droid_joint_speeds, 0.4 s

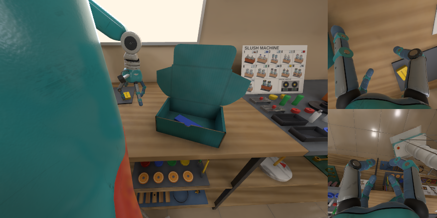R joints 52 62 -53 125 78 -95 -45, 361 -253 985, 0 0 -100, -42 91 0, 46, tips 0 -29 123, 29 0 123, 0 30 123, -30 0 123. L joints -11 100 -26 116 83 -61 27, 223 536 893, -14 5 -99, -99 -6 14, 67, tips 0 40 123, 92 0 112, 0 -40 123, -96 0 108. Torso joints 526. Base. Head 60 35. Camera 120 76 1137, 41 70 -58, 86 -51 0

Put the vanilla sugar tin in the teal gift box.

[0.00, 0.00, 0.00, 0.00, 0.00, 0.00, 0.00, 0.64, 0.000, 0.000, 0.000, 0.000, 0.000, 0.000, 0.000, 0.000, 0.000, 0.000, 0.000, 0.000, 0.10, -0.25, -0.02, -0.88, 0.27, 0.04, -1.11, 0.46, 0.000, 0.000, 0.000, 0.000, 0.000, 0.000, 0.000, 0.000, 0.000, 0.000, 0.000, 0.000, 0.000, 0.000, 0.000, 0.000, 0.00, 0.00]
